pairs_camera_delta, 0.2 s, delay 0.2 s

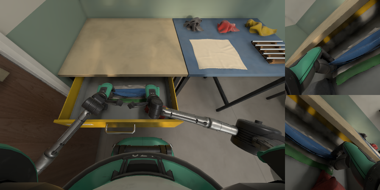R 35 -4 598, -1 21 98, 0 -98 21, 1, tips 16 41 123, 21 55 125, 4 58 125, -13 51 122, -28 53 109. L -185 -14 599, 1 22 98, 0 98 -22, 0, tips 15 -38 125, 21 -52 126, 4 -49 126, -13 -47 122, -28 -49 109. Base. Head 0 50. Camera 1201, 0 -47 -88

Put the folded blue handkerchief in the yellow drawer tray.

R: position x=+0 y=+12 z=+5 rotation rx=-2.7 ry=+0.0 rz=+0.0 grip=-1 thumb thumb_x=+0 thumb_y=+2 thumb_z=-1 index index_x=+0 index_y=-2 index_z=-1 middle middle_x=+0 middle_y=+1 middle_z=+0 ring ring_x=+0 ring_y=+0 ring_z=+0 | L: position x=+0 y=+13 z=+6 rotation rx=-2.6 ry=+0.0 rz=+0.0 grip=+1 thumb thumb_x=+1 thumb_y=-11 thumb_z=-3 index index_x=+0 index_y=+6 index_z=-2 middle middle_x=+0 middle_y=+3 middle_z=-2 ring ring_x=+0 ring_y=+0 ring_z=+0 little little_x=+0 little_y=+0 little_z=+0
